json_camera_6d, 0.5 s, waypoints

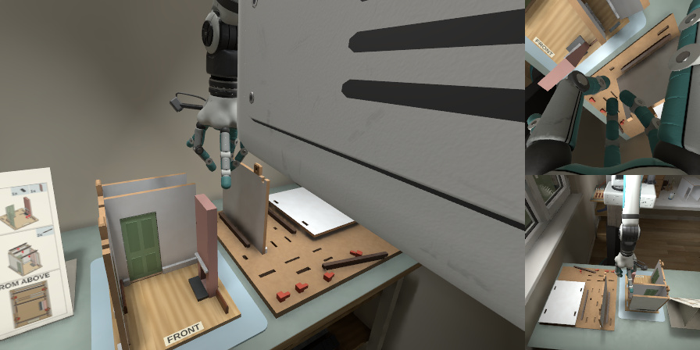R -92 -25 578, -11 89 43, 86 -14 50, 21, tips 0 -19 147, 110 -36 132, 11 15 147, -11 15 147, -111 -36 131. Base. Camera 469, 5 -93 -36
{"arm": {"position": [-0.092, -0.025, 0.578], "rotation": [-0.504, -0.427, 0.750, 0.856, -0.137, 0.498], "gripper": 0.021, "thumb": [0.000, -0.019, 0.147], "index": [0.110, -0.036, 0.132], "middle": [0.011, 0.015, 0.147], "ring": [-0.011, 0.015, 0.147], "little": [-0.111, -0.036, 0.131]}, "base": [0.000, 0.000, 0.000]}

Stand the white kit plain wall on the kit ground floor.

{"arm": {"position": [-0.056, -0.061, 0.705], "rotation": [-0.510, -0.456, 0.730, 0.852, -0.151, 0.501], "gripper": 0.021, "thumb": [0.000, -0.019, 0.147], "index": [0.114, -0.037, 0.128], "middle": [0.010, 0.015, 0.147], "ring": [-0.011, 0.015, 0.147], "little": [-0.113, -0.037, 0.129]}, "base": [0.000, 0.000, 0.000]}
